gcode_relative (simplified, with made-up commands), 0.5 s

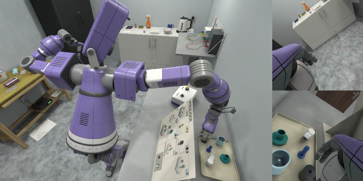R 90 -636 69, 1 0 -100, -95 32 -1, 49, tips 15 15 124, 24 78 125, 6 79 125, -10 40 66. L 440 372 307, 0 0 -100, -100 0 0, 96, tips 15 12 123, 21 -106 124, 4 -106 125, -13 -107 122. Base. Camera -438 -383 814, 71 24 -66, 29 -96 -4

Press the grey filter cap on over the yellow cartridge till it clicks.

T1 G91 G1 X-4.0 Y-1.2 Z-2.5 A-0.2 B0.3 C-1.1 S49.1
